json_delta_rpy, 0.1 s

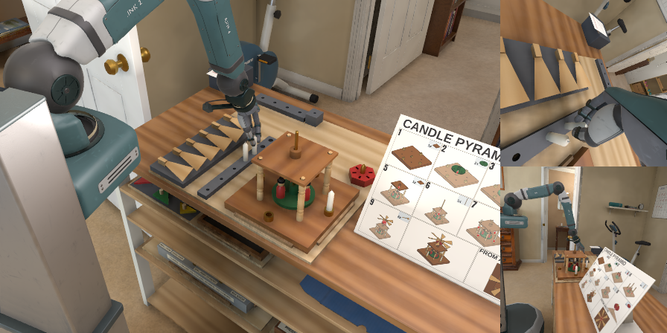R 578 -140 69, -14 -27 -95, 97 16 -19, 7, tips 15 35 124, 24 56 125, 6 57 125. Base. Camera -418 -545 843, 72 30 -63, 38 -92 -1

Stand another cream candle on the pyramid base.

{"arm": {"grip": 0.00}}
